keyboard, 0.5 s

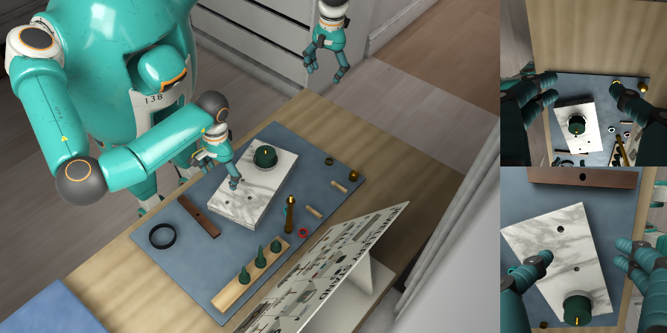R -95 875 690, 0 100 0, -73 0 68, 71, tips 0 -44 145, 12 43 147, -12 43 147. L 183 759 947, 0 100 0, 74 0 -68, 59, tips 0 39 145, 12 -38 146, -12 -38 147. Base. Camera 980, -2 77 64, 100 2 0

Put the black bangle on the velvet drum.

R> a104 f7 s86 e1
